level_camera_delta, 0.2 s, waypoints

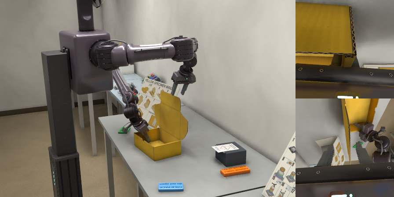R 141 489 1855, -28 90 34, -89 -11 -45, 51. L -31 787 1960, 40 88 24, -44 -4 89, 11. Base. Camera 813, -1 27 96, 100 4 0

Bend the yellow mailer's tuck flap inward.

R497537498500500499479 L501507499498500495490 B500500500
